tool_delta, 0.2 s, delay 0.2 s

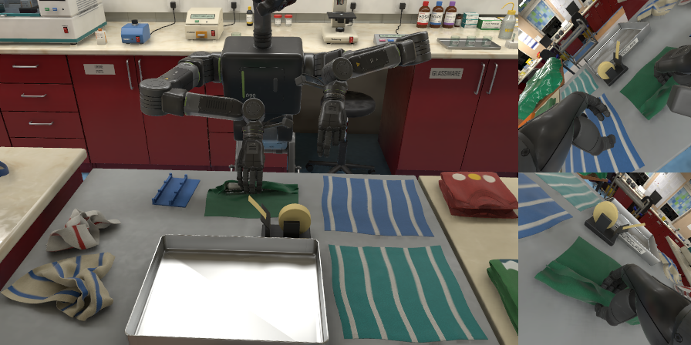R -8 702 1116, 0 100 -1, -6 -1 -100, 26, tips 15 29 124, 21 68 125, 4 72 125, -12 75 121, -28 68 109. L 186 584 1129, 0 100 0, 19 0 98, 34, tips 15 -22 124, 24 -71 126, 6 -71 125, -10 -40 66, -21 -39 59. Base. Camera 1520, 0 51 86, 100 0 0

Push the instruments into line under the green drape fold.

R500491501500500500501t500498500i500499500m500500500r500501500l500499500 L500500500500500500501t500500500i500501500m500500500r500500500l500500500 B500500500
